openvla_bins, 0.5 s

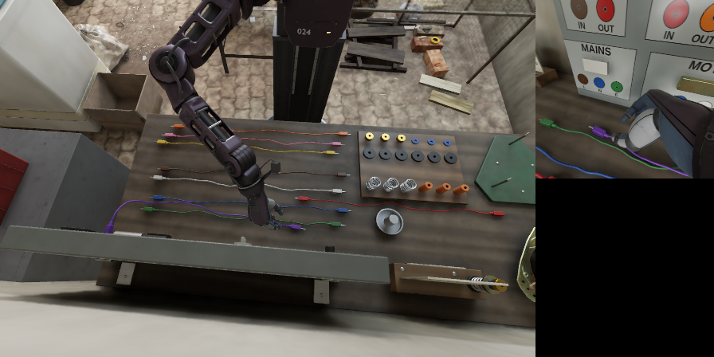R 32 110 681, 59 36 72, -14 93 -35, 11, tips 13 23 104, 12 56 106, 5 36 62, -8 34 55, -18 33 50. Base. Camera 739, -3 -36 -93

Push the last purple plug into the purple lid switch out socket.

138 136 143 127 138 132 35 128 128 128 128 128 128 128 128 128 128 128 128 128 128 128 128 128 128
